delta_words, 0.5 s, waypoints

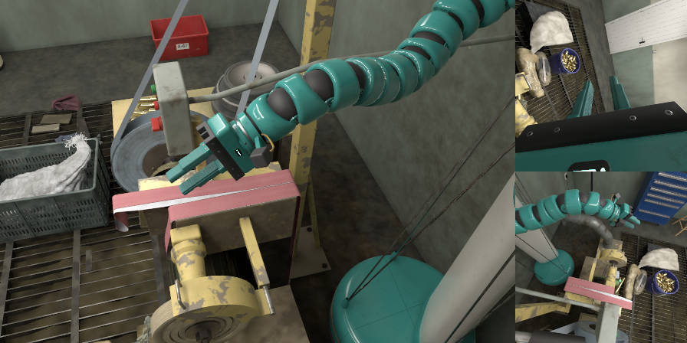R -118 534 474, -81 42 -41, -41 -90 -11, 29. Camera 1755, 1 73 68, 100 -2 0

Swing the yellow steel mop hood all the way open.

R down 127 near 1 tipaway 0
